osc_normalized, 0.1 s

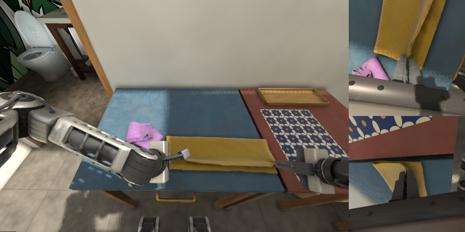R 284 -368 162, 45 20 -87, -89 9 -44, 3. L 306 20 162, 43 -24 -87, -90 -2 -44, 5. Base. Head 0 50. Camera 117 0 623, 64 0 -77, 0 -100 0

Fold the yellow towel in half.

[-0.021, 0.003, -0.032, 0.002, -0.017, 0.001, 0.99, -0.022, 0.002, -0.033, 0.000, -0.014, -0.001, 0.87, 0.000, 0.000, 0.000, 0.000, 0.000]
